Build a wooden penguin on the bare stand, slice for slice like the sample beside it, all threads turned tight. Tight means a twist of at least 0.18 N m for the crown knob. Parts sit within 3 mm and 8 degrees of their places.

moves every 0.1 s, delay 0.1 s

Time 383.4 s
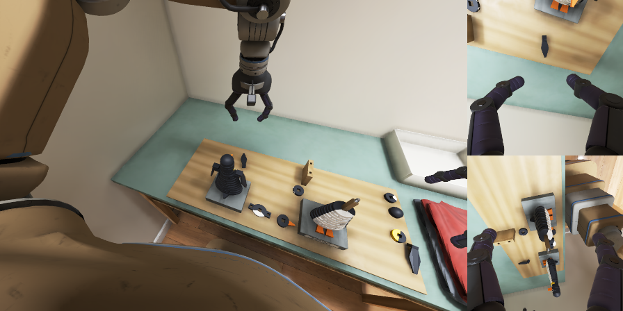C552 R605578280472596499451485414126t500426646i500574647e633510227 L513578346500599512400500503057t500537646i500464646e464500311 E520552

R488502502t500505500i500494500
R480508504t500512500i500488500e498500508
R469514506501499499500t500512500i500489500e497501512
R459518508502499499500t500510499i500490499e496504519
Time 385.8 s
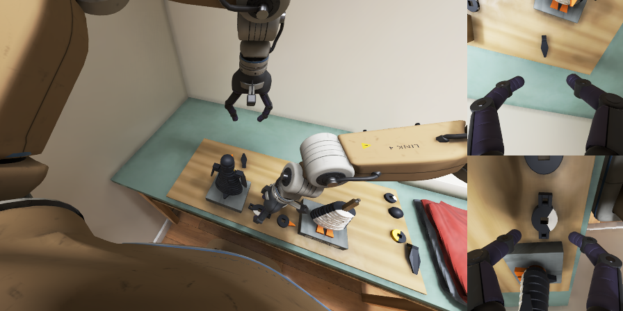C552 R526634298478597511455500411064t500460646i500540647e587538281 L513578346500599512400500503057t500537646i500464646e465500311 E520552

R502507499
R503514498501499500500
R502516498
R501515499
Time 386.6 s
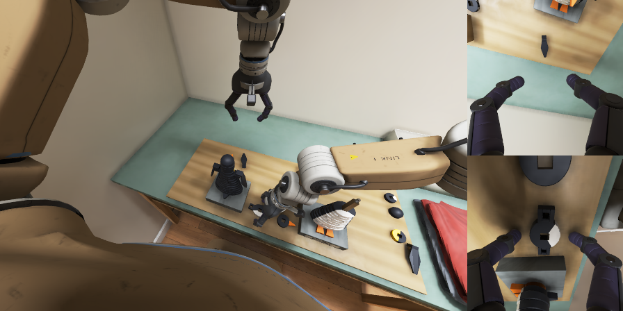C552 R527642298478597511456500410064t500460646i500540646e587545281 L513578346500599512400500503057t500537646i500464646e465500311 E520552

hold
hold
Rt500512500i500488500
hold
Rt500512500
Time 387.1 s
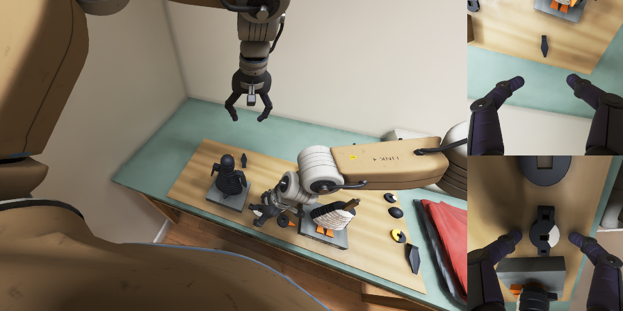C552 R527642298478597511456500410059t500463646i500539646e587545281 L513578346500599512400500503057t500537646i500464646e465500311 E520552

Ri500488500
Rt500505500i500488500
Rt500505500
Rt500506498i500491498
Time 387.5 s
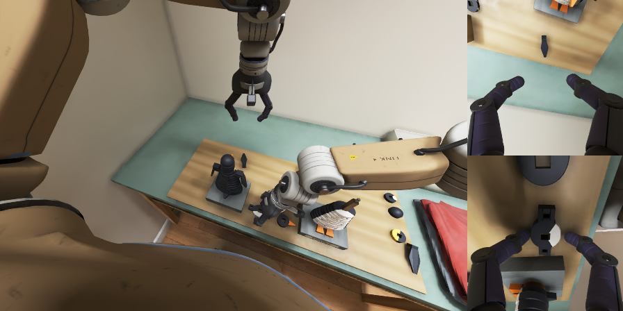C552 R527642298478597510456500410045t500472646i500534647e587545281 L513578346500599512400500503057t500537646i500464646e465500311 E520552

Rt500519494i500471491
Rt500530487i500454480
Rt500531485i500452476
R501495499t500531484
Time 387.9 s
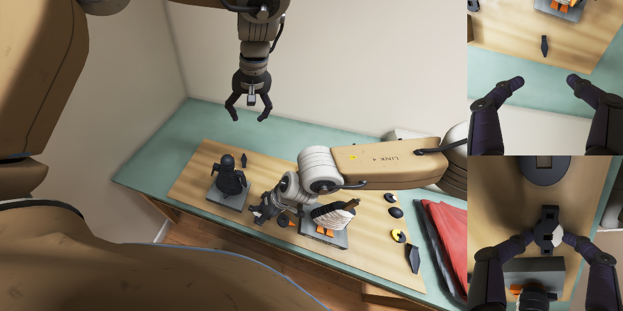C552 R527642298478597511456500410035t500478645i500530646e587545281 L513578346500599512400500503057t500537646i500464646e465500311 E520552

R502485499i500452476e501487500
R506473498t500529486i500455479e505476499
R513463496500499499500t500523491i500463486e514470495
R520456494t500517494i500472491
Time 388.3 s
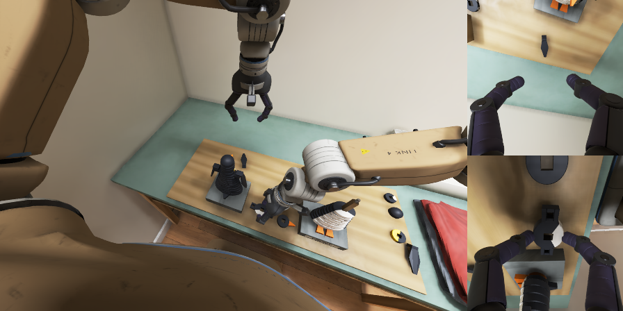C552 R529635298478597511456501410035t500478645i500530646e588539281 L513579346500599512400500503057t500537646i500464646e465499311 E520552

R525452494499498500500t500518493i500469489
R529451493499497500500t500522491i500464486
R532449492500497500500t500525489i500460483
R532450492500497500500t500528487i500456480
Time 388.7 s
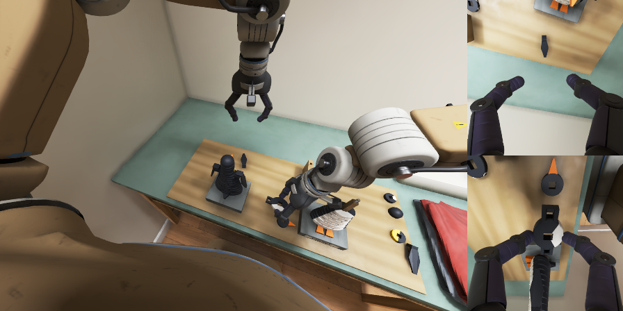C552 R540615296478597511459501409035t500478645i500530646e599525275 L513579346500599512400500503057t500537646i500464646e465500311 E520552

R532450493499496500500t500531485i500452476e529467467
R533451493t500531484e526470464
R534454492499497500500i500453476e525476463
R538459490499497500500
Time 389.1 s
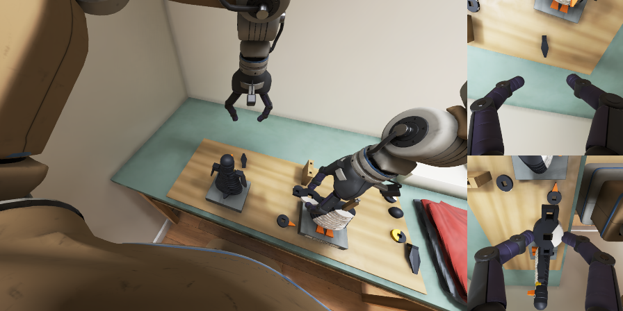C552 R554594293478597510462501407035t500478645i500529646e613511261 L513578346500599512400500503057t500537646i500464646e464499311 E520552

R542468490499497500500
R542481491499497499500
R537494492
R527504493
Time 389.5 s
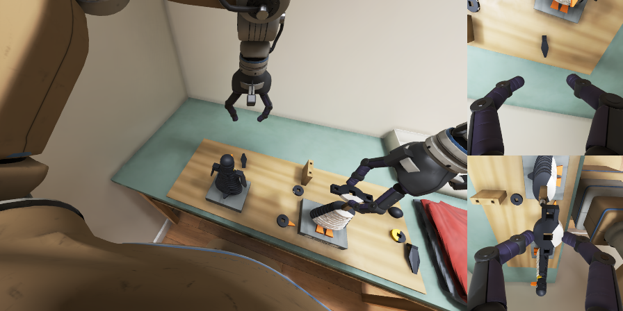C552 R571584290477597509466501406035t500478645i500529646e624506245 L513578346500599512400500503057t500537646i500464646e464500311 E520552

R515509495t500529487i500456479
R506508498t500523490i500463485
R501503499t500517494i500472491
Rt500514496i500477494
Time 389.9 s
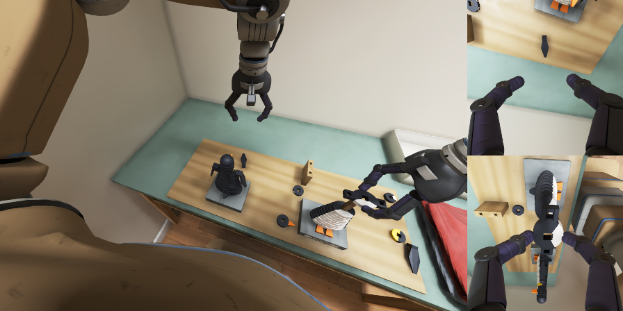C552 R578588288477597508467500406035t500478645i500529646e628510241 L513578346500599512400500503057t500537646i500464646e464500311 E520552

hold
hold
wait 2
R498498500
hold
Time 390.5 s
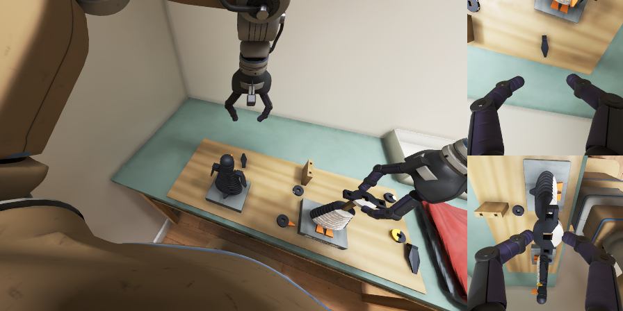C552 R578587288478597508467500406036t500477646i500530646e628510241 L513578346500599512400500503057t500537646i500464646e464500311 E520552

R498499500
hold
hold
R498499500500499500500
R498500501501499501500
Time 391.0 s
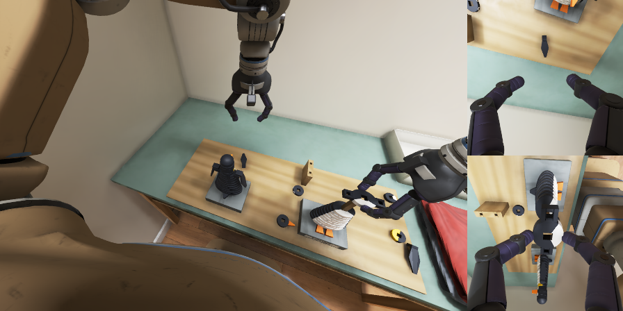C552 R578588288478597508467500406036t500477646i500530646e628510241 L513578346500599512400500503057t500537646i500464646e464500311 E520552

R498501501
R498501501
R498504500
R498507500
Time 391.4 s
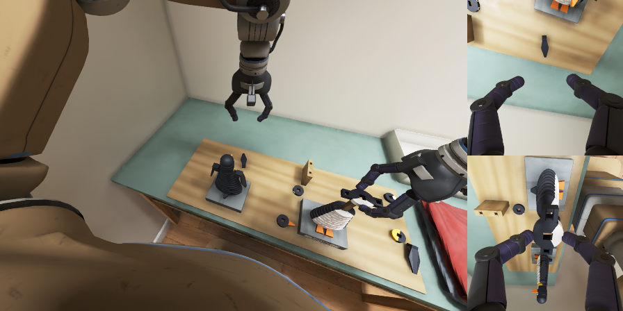C552 R577588289477597509467501405036t500477646i500530646e628510241 L513578346500599512400500503057t500537646i500464646e464500311 E520552

R499509499
R499511499e500504504
R499516499e500506505
R498521499
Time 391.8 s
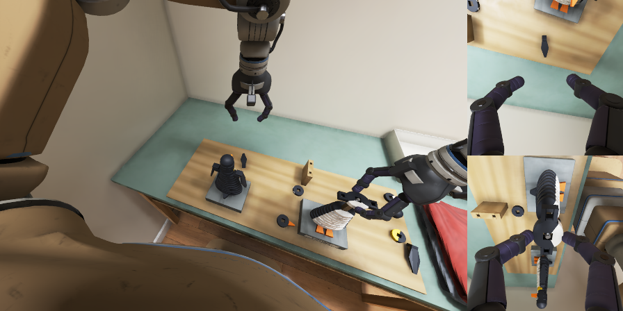C552 R577593289477597509467501405036t500477646i500530646e628512243 L513578346500599512400500503057t500537646i500464646e464500311 E520552

R498522499
R499519500
R499514499
R498508499
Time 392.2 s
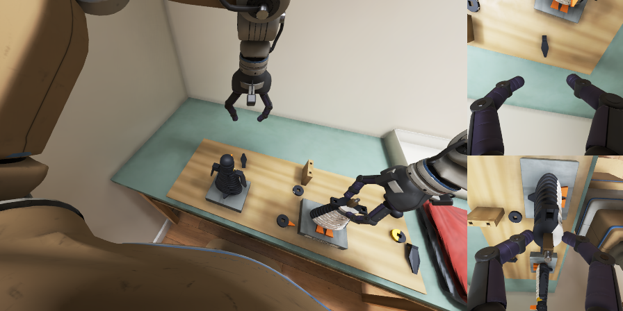C552 R577602289477597509467501405036t500477646i500530646e629517245 L513578346500599512400500503057t500537646i500464646e464500311 E520552

R498503499
hold
hold
Rt500513496i500480495
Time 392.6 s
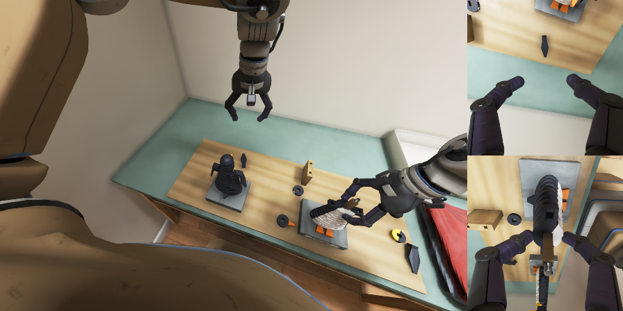C552 R577605289477597509467501405037t500476646i500530647e629518246 L513578346500599512400500503057t500537646i500464646e464500311 E520552

Rt500504499i500493499
Rt500499500i500501500
Rt500497500i500503500
Rt500495500i500505500
Rt500486500i500510500
R499498499t500488500i500507500
Rt500492500i500502500
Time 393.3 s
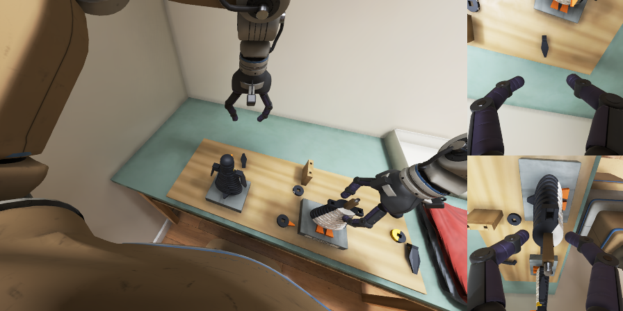C552 R577605289477597509467501405053t500467646i500537647e629519246 L513578346500599512400500503057t500537646i500464646e464500311 E520552

hold
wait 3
R500497499
R508494496
R518493492
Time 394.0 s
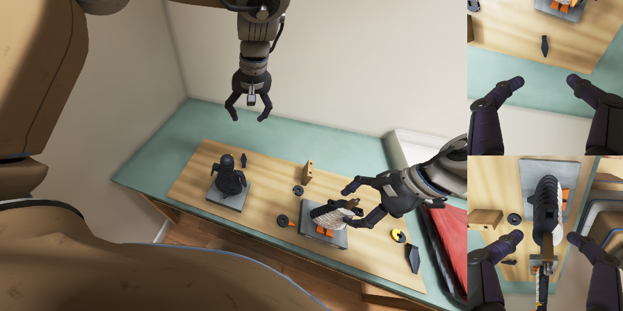C552 R578604289477597509467501405058t500462646i500537647e629518246 L513578346500599512400500503057t500537646i500464646e464500311 E520552

R532498489499502498500
R544507488499506496500
R551518489498509494500e511510480
R551527490496511493500e508512488
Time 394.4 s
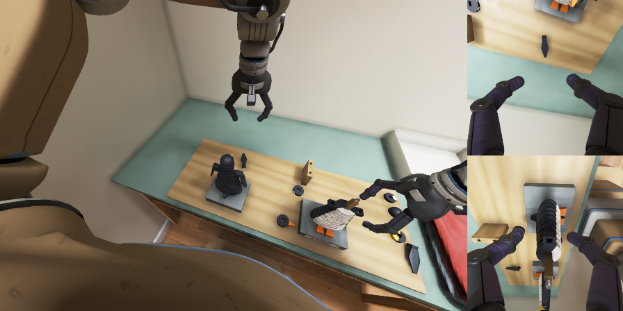C552 R591605286479597509464501407058t500462646i500537647e635520236 L513578346500599512400500503057t500537646i500464646e464500311 E520552

R552532491495513492500e506514494
R550533492496514492500e505517497
R550534492496514492500e505522499
R548533492496513492500
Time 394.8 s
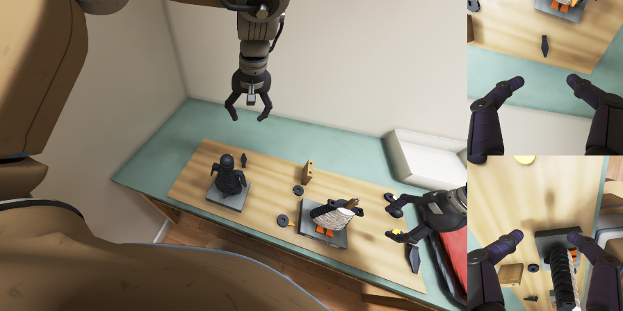C552 R613618282490599506448500415058t500462646i500537647e638526232 L513578346500599512400500503057t500537646i500464646e464499311 E520552

R542528493496510494500
R534523495497507495500e502518503
R524516496498505496500
R515510497
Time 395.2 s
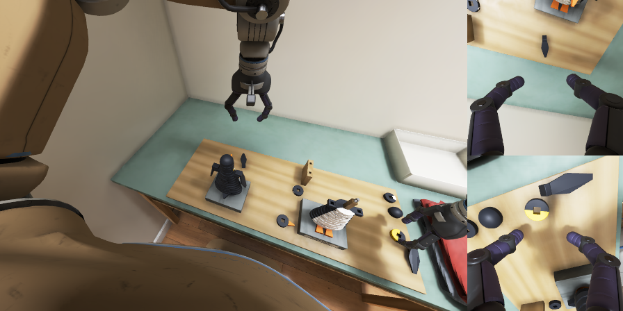C552 R632631279498600501436499424058t500462646i500537647e639534232 L513578346500599512400500503057t500537646i500464646e464500311 E520552

R507503499
hold
R499499500
hold
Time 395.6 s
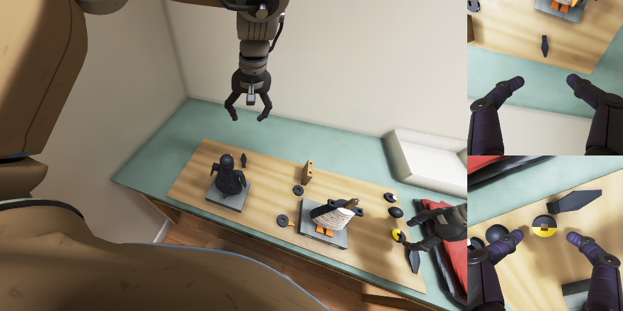C552 R637634279500600500434500425058t500462646i500537647e639536232 L513578346500599512400500503057t500537646i500464646e464499311 E520552

R498500500500501500500
R498506499
R498513500500501500500
R499515500
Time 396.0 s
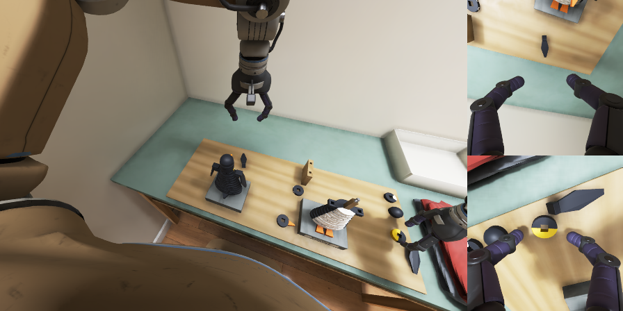C552 R636636279500600500433499426058t500462646i500537647e639537233 L513578346500599512400500503057t500537646i500464646e464499311 E520552

R499513500500501500500
R498510499
R498507499
R499503499
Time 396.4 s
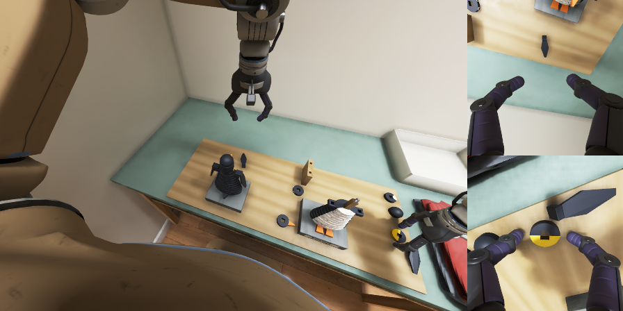C552 R636642279499600499432499426058t500462646i500537647e638540235 L513578346500599512400500503057t500537646i500464646e464499311 E520552

hold
hold
Rt500506500i500494500
Rt500512500i500488500
hold
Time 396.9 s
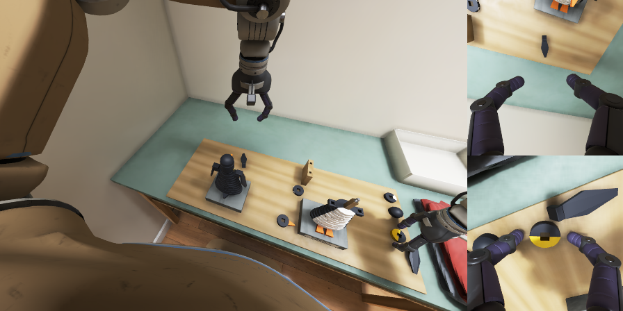C552 R637642279499600499432499426058t500463646i500538646e638541235 L513578346500599512400500503057t500537646i500464646e464500311 E520552

Rt500511500i500488500
Rt500505500i500495500
Rt500505500i500495500
Ri500495500
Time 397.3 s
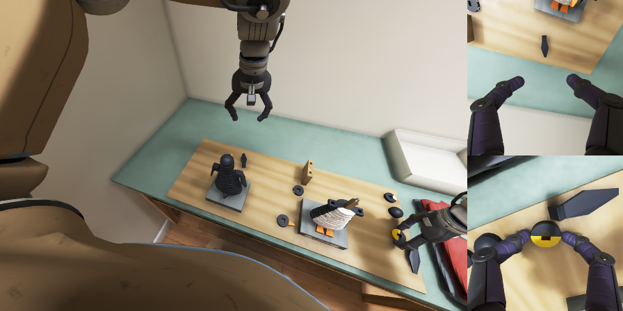C552 R637642279500600500432500426041t500472647i500530647e638541235 L513578346500599512400500503057t500537646i500464646e464500311 E520552

hold
Ri500494500
hold
Rt500502499i500498499
Rt500515495i500480494
Rt500527489i500462484
Rt500536483i500453474
R497498497i500454475
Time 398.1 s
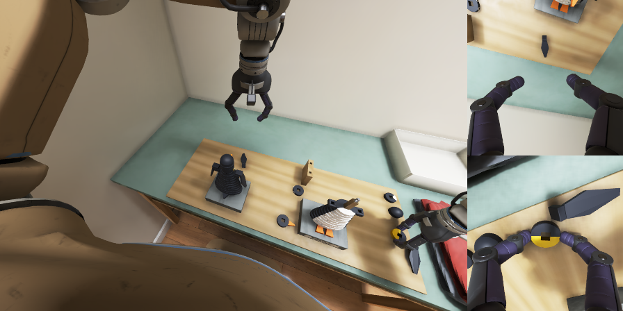C552 R637642279500600500432500426035t500474645i500526646e638541235 L513578346500599512400500503057t500537646i500464646e464500311 E520552

R497490498
R495478500500497500500t500532485i500455477
R487467502500489500500t500527489i500462483
R478460502499480500500t500521492i500470488
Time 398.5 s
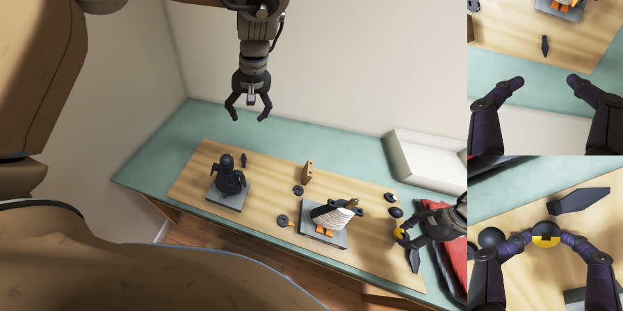C552 R635637279500600500435500424034t500475645i500527646e638539234 L513578346500599512400500503057t500537646i500464646e464499311 E520552

R472457503499473500500t500523492i500467487
R467455504499467500500t500526489i500463483
R466457505499464500500t500530487i500458479e492473511
R466459505499462500500t500533485i500455476e489472514
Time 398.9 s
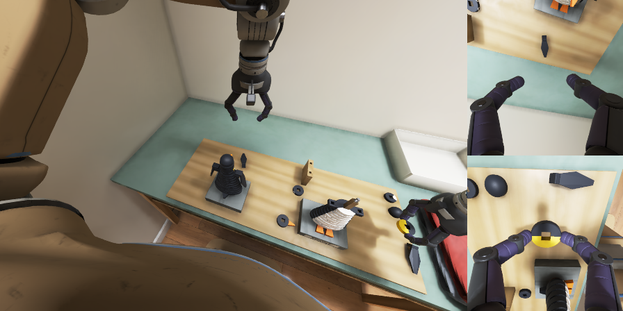C552 R623619281500600500472500404035t500475645i500527646e638530234 L513578346500599512400500503057t500537646i500464646e464499311 E520552

R467460504499462501500e486468513
R467460504499461501500t500532485e485467511
R467461504500461500500t500531485i500456477e483469511
R466461504499461500500e479466511
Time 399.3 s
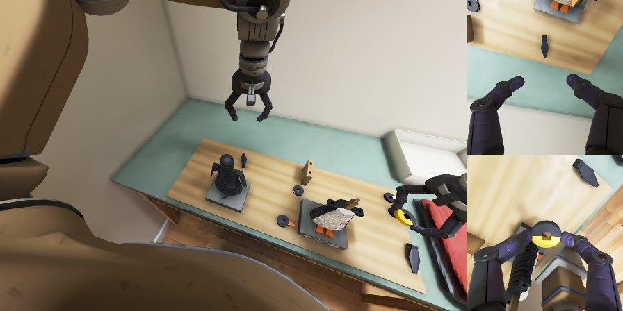C552 R610603283501600500528500404034t500476645i500527646e633517237 L513578346500599512400500503057t500537646i500464646e464500311 E520552

R464462505499462500500t500530486i500457478e477467511
R461464506499463501500e477472512
R457470506499464501500
R455478506500468501500t500531486i500456477
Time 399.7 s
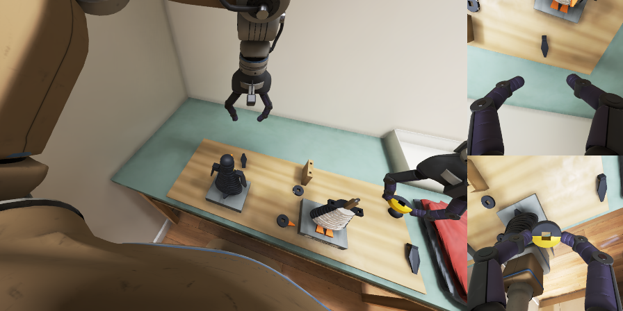C552 R595588285501600500575499433034t500476645i500527646e624503241 L513578346500599512400500503057t500537646i500464646e464500311 E520552

R459490506500475501500
R464500505500481501500
R476507503500488500500t500529488i500459480
R487510501500494500500t500523491i500466486
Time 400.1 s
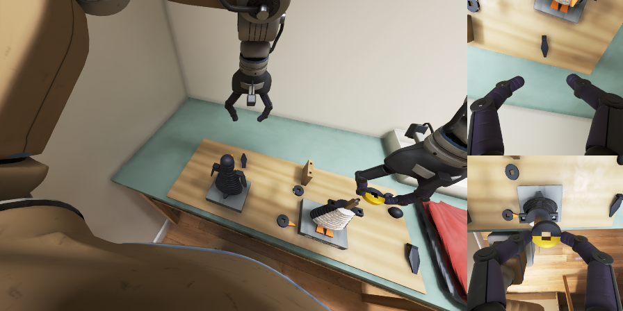C552 R579585288501600500593499463034t500476645i500527646e615498249 L513578346500599512400500503057t500537646i500464646e465500311 E520552

R494506500500498501500t500516495i500475492
Rt500514496i500479494
Ri500478493
hold
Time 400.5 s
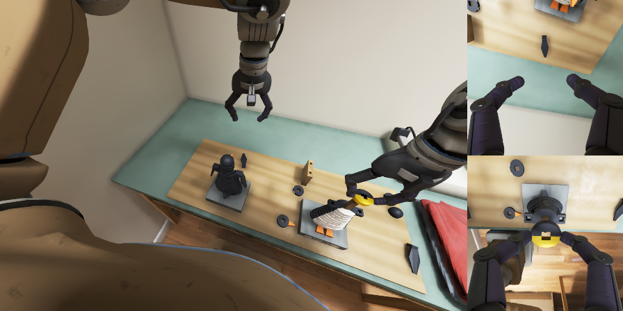C552 R577587288501600500594499466036t500475646i500527646e613500252 L513578346500599512400500503057t500537646i500464646e464500311 E520552

R499499499
R499501499501500499500i500479493
R498503499
R498505499501499499500
R498507498
